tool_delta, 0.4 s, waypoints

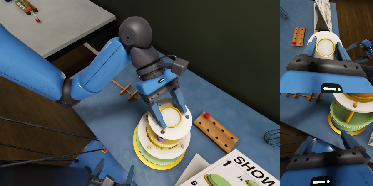R -90 515 16, 14 71 69, 98 0 -20, 94. L 79 346 136, 42 69 -59, -82 0 -58, 63. Base. Camera 669, -2 86 52, 100 2 0

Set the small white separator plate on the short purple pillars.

R500500500 L486500514500500500490 B500500500
